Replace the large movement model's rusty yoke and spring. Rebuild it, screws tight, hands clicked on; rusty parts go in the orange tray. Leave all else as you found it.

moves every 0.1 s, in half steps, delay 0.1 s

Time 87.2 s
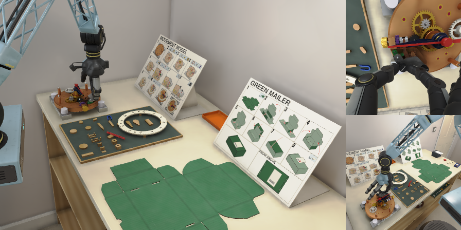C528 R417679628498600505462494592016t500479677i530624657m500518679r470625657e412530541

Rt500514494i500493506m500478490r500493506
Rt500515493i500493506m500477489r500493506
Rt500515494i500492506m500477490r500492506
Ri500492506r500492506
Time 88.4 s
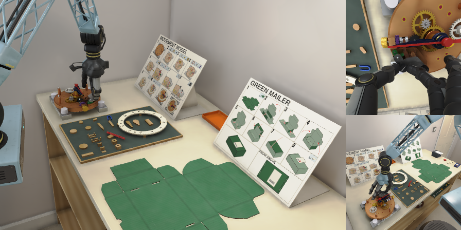C528 R417679628498600505462494592014t500480676i530597675m500517678r470598675e412530541

R500498500i500497501r500496502
R500496500
R500494500
R500490500
R500486500
R501486498
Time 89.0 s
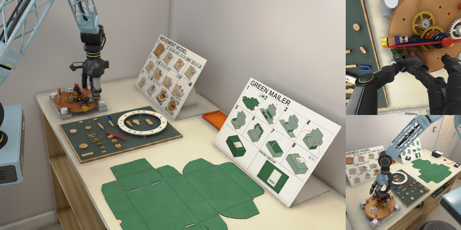C528 R417678628498600505462494592014t500480676i530595676m500517678r470596676e412529540

R501484498
R500482500
R500486500
hold
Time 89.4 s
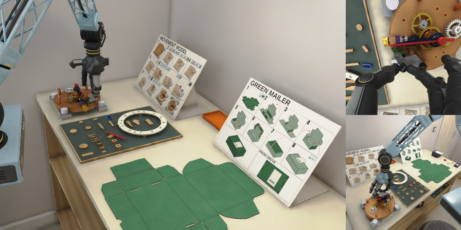C528 R417675628498600505462494592014t500480676i530595676m500517678r470596676e411528539

hold
hold
hold
R510492478500510500500t500514495m500479491r500499500
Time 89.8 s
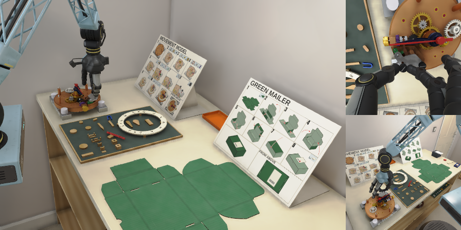C528 R417675628498600505462495592014t500480676i530595676m500517678r470596676e411528539

R521486452500522500500t500513495m500480492
R535486419500536500500
R542494398500546500500t500512495m500481492
R550498386500554500500
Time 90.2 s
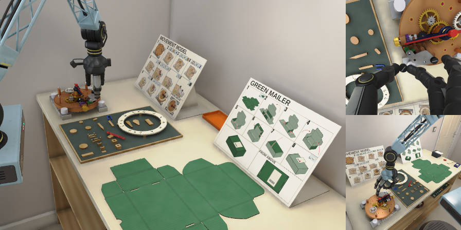C528 R424673614499600506484494598014t500480676i530595676m500517678r470595676e408522530

R551498385500554500500t500512496m500482493
R551498385500554500500
R550500386499554502500t500511496
R551500385499554502500
